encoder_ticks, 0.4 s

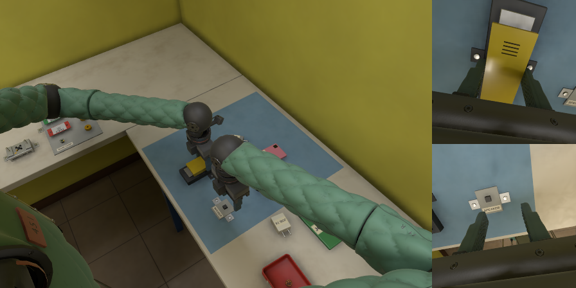R joints 75 39 -103 124 66 -78 103, 553 -71 102, 0 0 -100, -25 -97 0, 50. L joints 42 39 -66 112 53 -94 49, 633 121 38, 0 0 -100, -25 -97 0, 52. Torso joints 858. Camera 201 -411 922, 44 48 -76, 68 -73 -6
2896,2493,875,3455,2802,1157,3218,50,2526,2492,1295,3324,2651,982,2610,52,858

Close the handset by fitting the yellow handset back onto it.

2896,2493,875,3455,2801,1157,3218,50,2525,2493,1295,3323,2652,982,2609,75,858
